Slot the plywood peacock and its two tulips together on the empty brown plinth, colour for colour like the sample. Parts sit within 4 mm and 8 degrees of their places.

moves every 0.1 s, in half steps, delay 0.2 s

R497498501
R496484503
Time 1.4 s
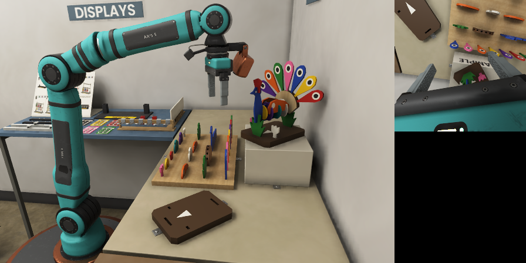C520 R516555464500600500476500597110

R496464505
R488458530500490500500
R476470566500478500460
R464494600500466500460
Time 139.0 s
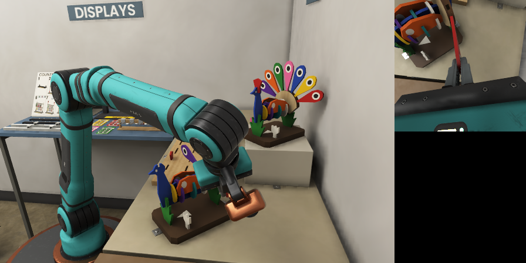C520 R515592391512585551596477517005

R516474514464474510500
R519472520461472508500
R519472525459470507500
R519472526460468505500
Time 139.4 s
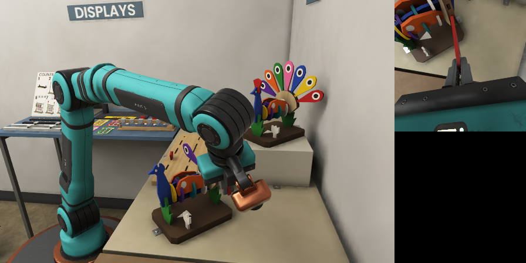C520 R517589391504591540594483529005

R519474531460468505500
R518478533463468504500
R510486531472476502500
R500494524
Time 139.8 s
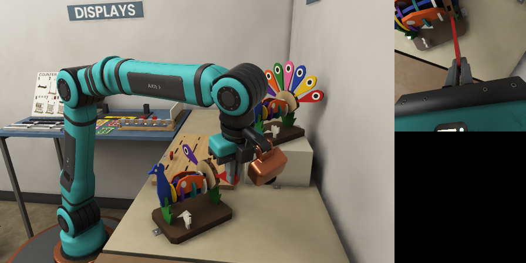C520 R521585396496598519588495547005

R491500518
R492506512500500500500
R498510504507500503500
R503516495512500508500
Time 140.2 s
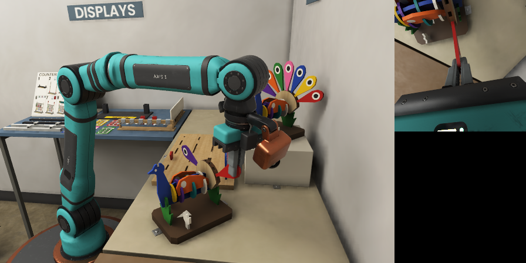C520 R521584399494599509584500554005

R506520487517500510500
R506520487519500511500
R504514491514500509500
hold
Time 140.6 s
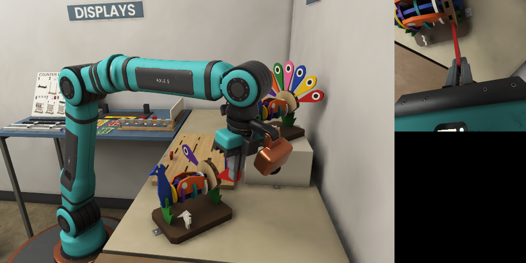C520 R522587398490598516584500554005

hold
hold
hold
R497498501500500500517
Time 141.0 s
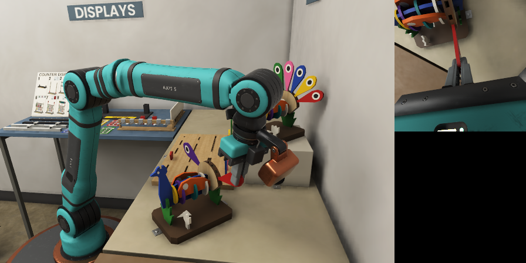C520 R523589397487597520584500554005

hold
hold
hold
R499492502
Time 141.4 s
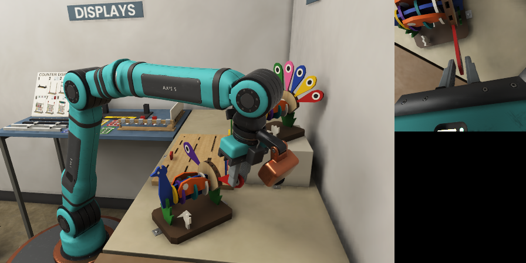C520 R523589397487597520584500554022

R502472496
R503446493
R504410491498502499500
R499388502498506499500
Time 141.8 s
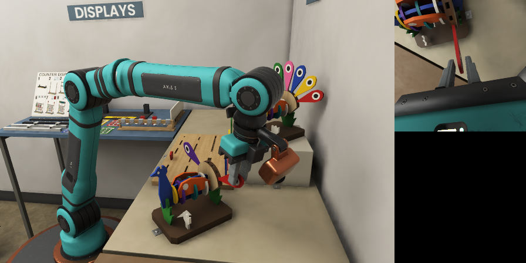C520 R523586397487597520584500554022

R483388532495514497500
R462406566492522498508
R443436597490528498500
R436466613490530498500
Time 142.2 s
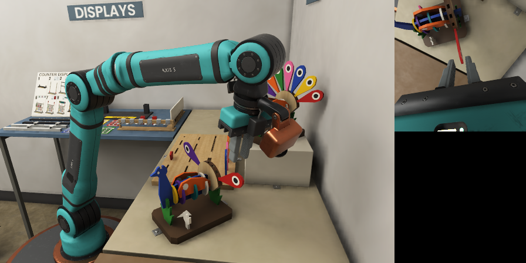C520 R522569400489598519587501549031

R438488623490532498500
R446496629490534498500
R461498634487534499500
R477498637487536499500
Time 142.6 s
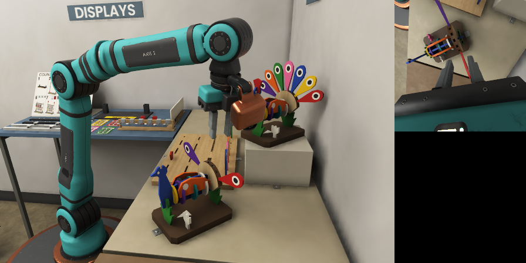C520 R512565420493599514595502532030

R499498639487536499500
R517498638488536497500
R536500634490534498500
R550508629490532498500
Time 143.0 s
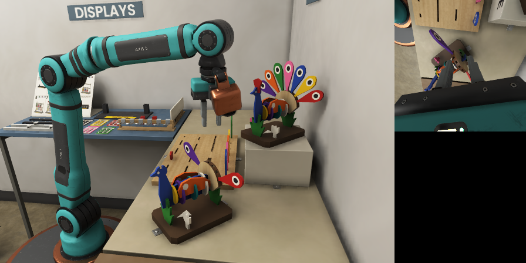C520 R511565442496600508599503511030

R554528620490530498500
R552554611493528497500
R545582592495522497500
R535604572495518497500
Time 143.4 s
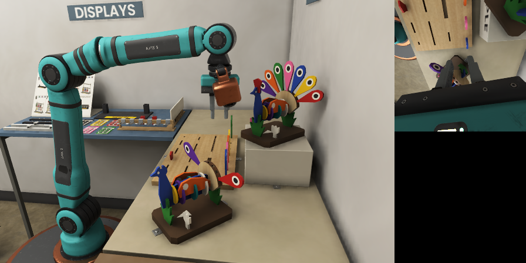C520 R519570462498600502600502493030

R524622549496512498500
R513630533498508499500
R505624518
R502608510
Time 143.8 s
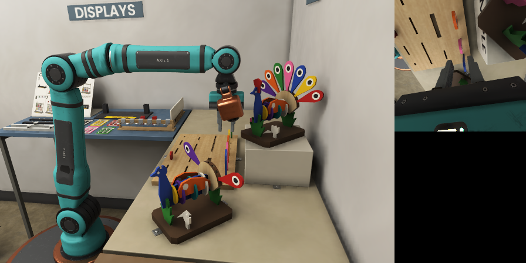C520 R524589472499600500599501485030

R497578505
R496550503
R497524501
hold
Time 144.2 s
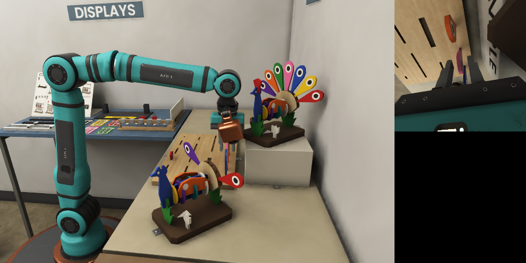C520 R525604473499600500599501484030

hold
hold
R497496501500500500470
hold
hold
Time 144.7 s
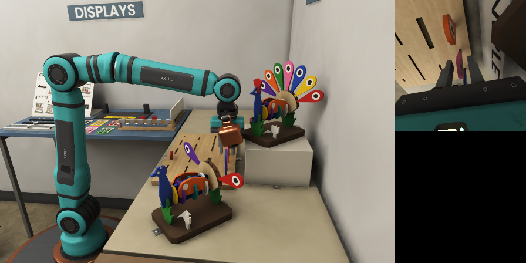C520 R525606473499600500599501484030

hold
hold
R497484501
R497464501
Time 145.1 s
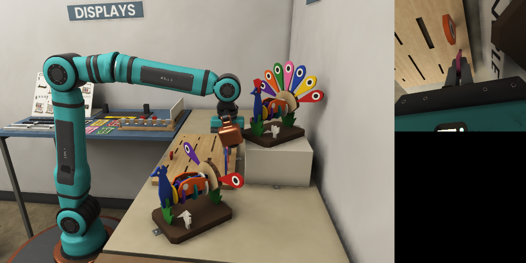C520 R525605473499600500599501484006

R497430501
R496400498499500497500
R491378491497498496500
R483368483496494494500
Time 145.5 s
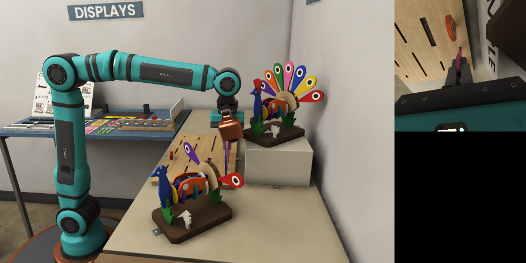C520 R525596473500600500599500484006

R477370469495488491500
R468374454493482486500
R458388438491478481500
R448404423489472477500
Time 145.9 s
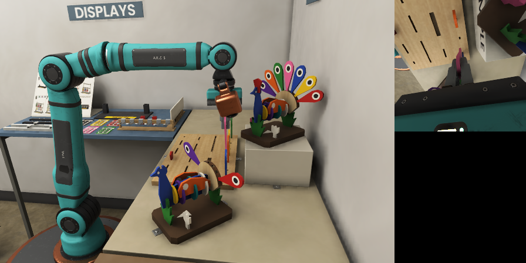C520 R522575469504600498599495490006

R442422413486468473500
R438440407484466473500
R438456407485466471500
R438472407485466471500
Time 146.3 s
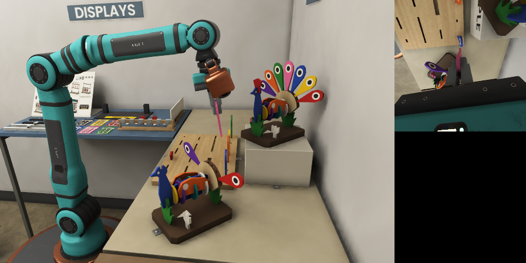C520 R513562455519598493598481508006

R438488407485466471500
R438500407485466471500
R438512407485466471500
R440522407485466471500
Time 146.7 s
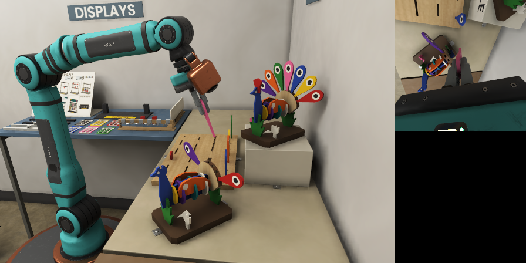C520 R504559439537593492590467529006

R455534421485472475500
R479544441489480481500
R501544465
R510536483496494494500
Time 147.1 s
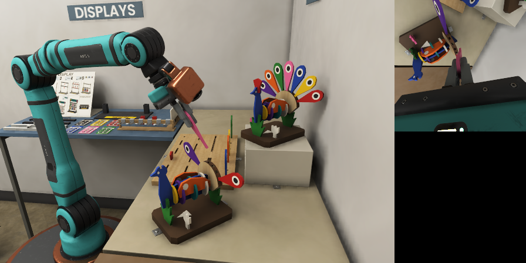C520 R496564426551586493578457546006

R508522493
hold
R499500502500500500500
R499498502
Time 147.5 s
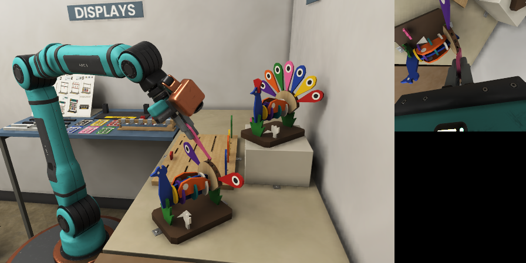C520 R498569423554584493575456549006

hold
hold
R497502501
R496508503
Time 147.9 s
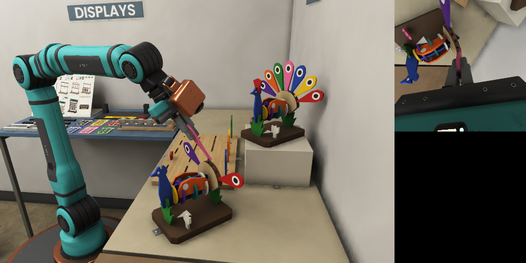C520 R498569423553584493576456549006

R494510504
R491508505
R487504505
R488500503500500504500
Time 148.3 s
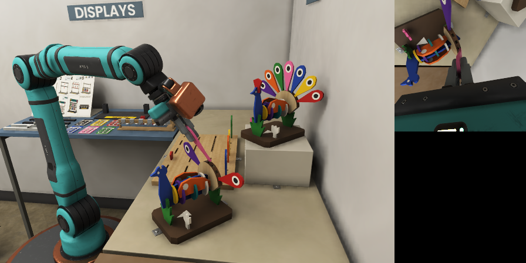C520 R498571423553584493576456549006

R497496501501498516500
R512492499501494531500
R524492496502492543500
R529492494504490548500
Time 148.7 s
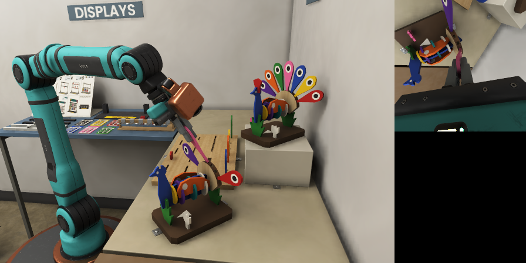C520 R497571424547588494578462549006

R531494495504492548500
R530498497506494549500
R532500497505496551500
R532504497504498548500
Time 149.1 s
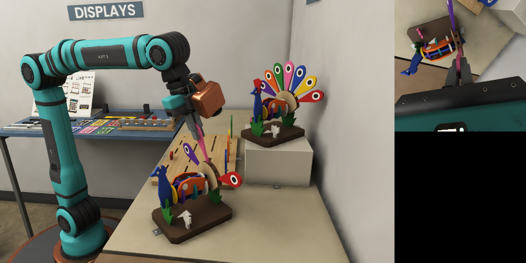C520 R503569423519598498584485553006

R525508499504498535500
R513512500
R502514501
R495516502501500498500
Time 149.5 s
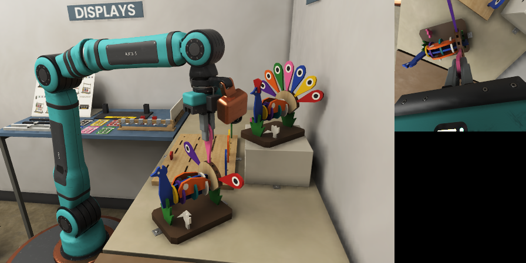C520 R507571422500600499584500554006

hold
hold
hold
hold
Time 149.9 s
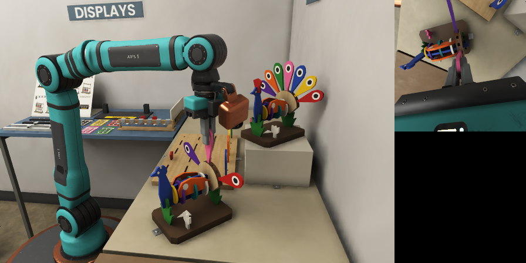C520 R507573422501600500584500554006

R497500501500500500516
hold
hold
hold
R497484501
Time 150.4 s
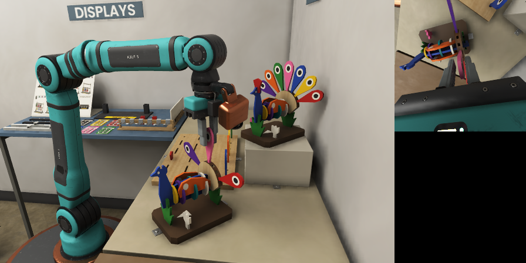C520 R507574422501600500584500554022

R497462501
R498432504
R498400504
R492388523500504500500
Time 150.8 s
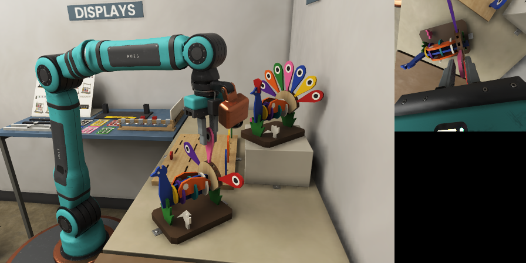C520 R507571422501600500584500554022

R482396551500512500500
R473430585500522500509
R466468610500528500500
R465502625500532500500
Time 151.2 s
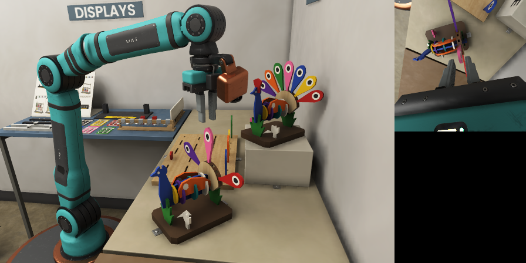C520 R506554427501600500586500550025

R469520631500536500500
R483526636502538501500
R501528635502538501500
R525530629502540501500
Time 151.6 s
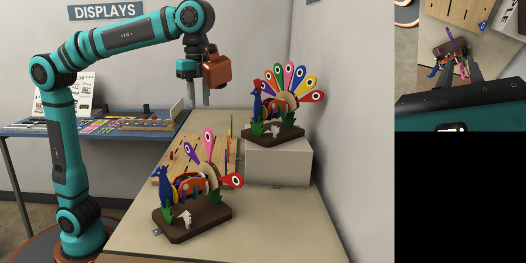C520 R501554450501600499595500531031

R549530622500540500500
R569532612500538500500
R585534602500536500500
R588548590503532499500
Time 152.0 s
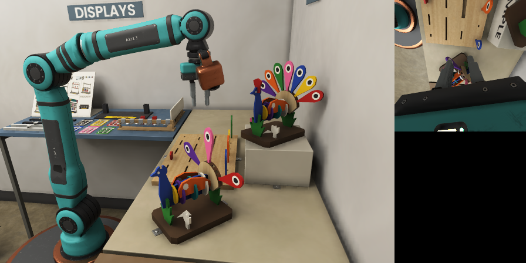C520 R505559468500600499599500511031

R585568578503530499500
R570592562503524499500
R555610548500520500500
R538622536500514500500
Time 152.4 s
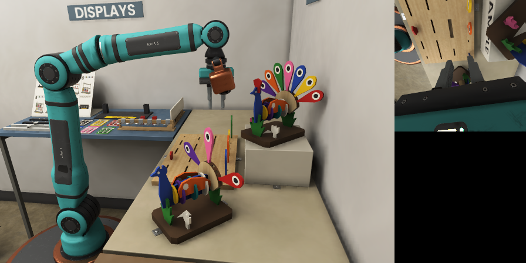C520 R520568483500600499600500492031

R527630524
R515626516501504498500
R506616507
R501594503501502498500
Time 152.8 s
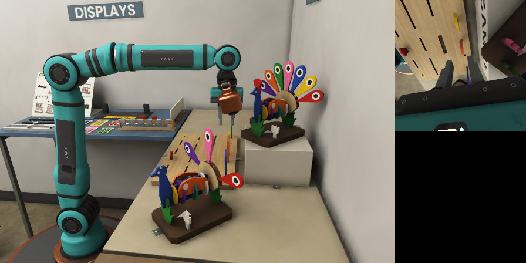C520 R527589488499600499599501485031

R497564501
R497536501
hold
R497504501
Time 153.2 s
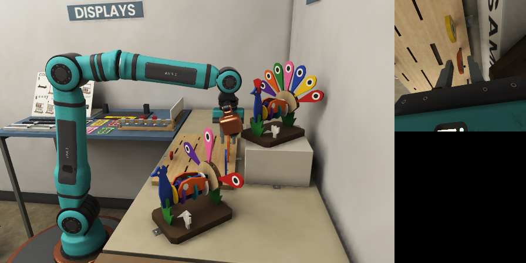C520 R527604489500600500599500484031

hold
hold
hold
R500498500500500500469
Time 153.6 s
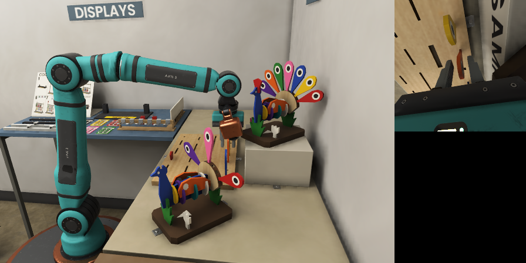C520 R527605489500600500599500484031

hold
hold
R497496501
hold
hold
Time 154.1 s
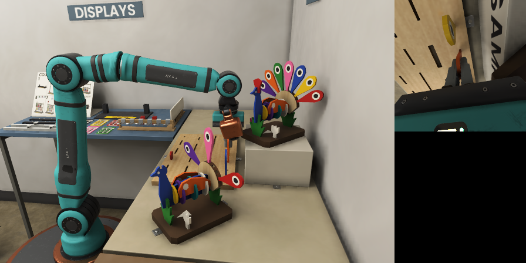C520 R527605489500600500599500484006

R497484501
R497462501
R490430498497498501500
R478398494495496502500
R451388486490490506500
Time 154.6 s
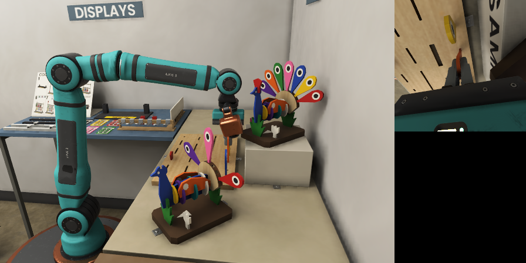C520 R527601489500600500599500484006

R416396476483482512500
R391414464475476515500
R381428453469472519500
R392436438468470520500
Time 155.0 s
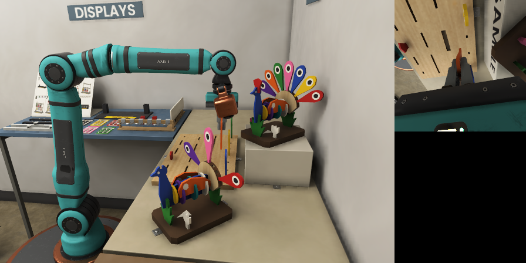C520 R516584485495600491600504492006

R416440421467468522500
R449442401466468521500
R484440384466468521500
R508450371466470521500
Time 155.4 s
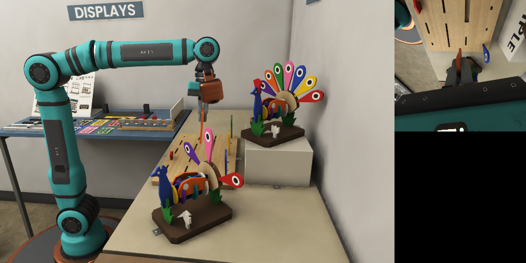C520 R501574473488595472599515508006

R522464360468472520500
R517492369473476516500
R509522392481484511500
R498538424489490506500
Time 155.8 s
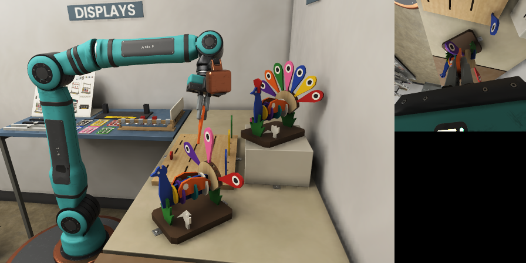C520 R504567452484587454594528520006

R495536454
R496524476
hold
R497504496
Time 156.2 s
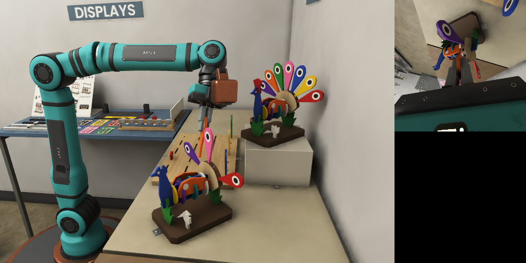C520 R504573442483584449592532523006

hold
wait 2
R501500498
R504504495
R507504494
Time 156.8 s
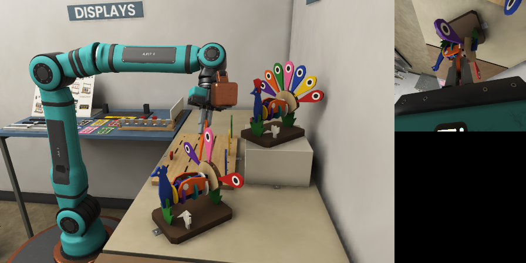C520 R504574441484584449592532523006

R509502495
R510496498
R507494499499498497500
R496496503496488489500
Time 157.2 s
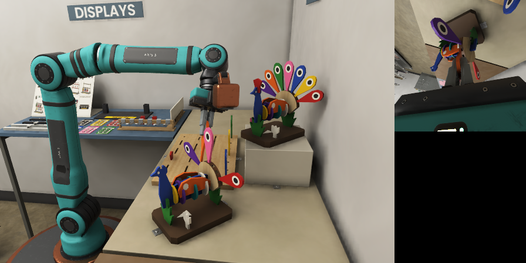C520 R505575440483584449592532523006

R482500505492478479500
R471502506489470471500
R466504506488466465500
R467508504487466463500
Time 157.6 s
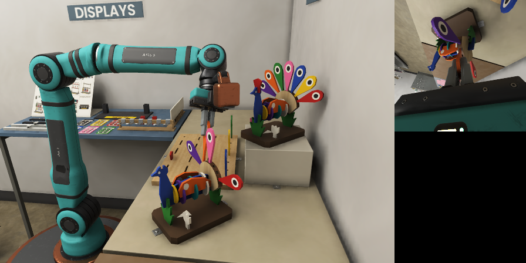C520 R505575440493584446592526528006

R468510503487468463500
R467512500488470464500
R468514498490472464500
R478516496493480472500
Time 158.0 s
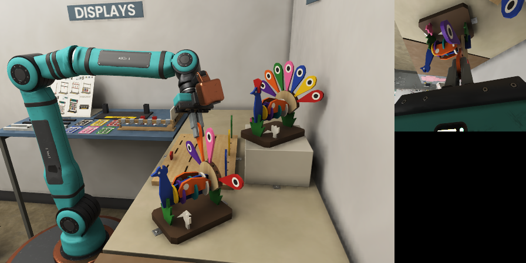C520 R500576440520578441589510544006

R488516492
R499516488
R503514488
R502508492
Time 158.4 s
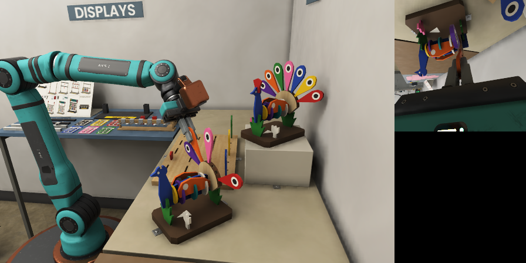C520 R496579440537572441584500554006

hold
hold
hold
hold
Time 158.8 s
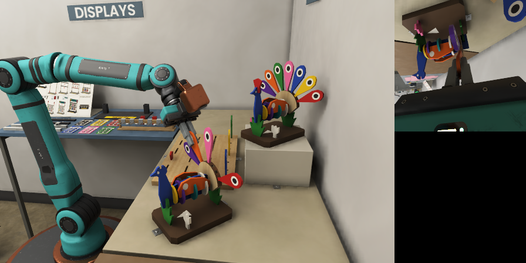C520 R497581438538572441584500554006

R498498499
hold
hold
hold
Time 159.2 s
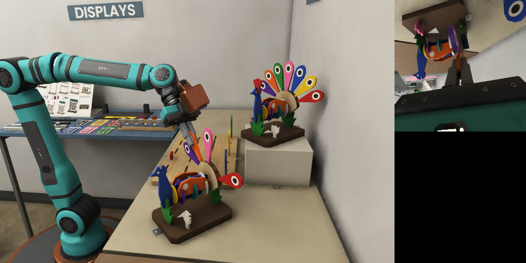C520 R497581438537572441584500554006

hold
hold
hold
hold
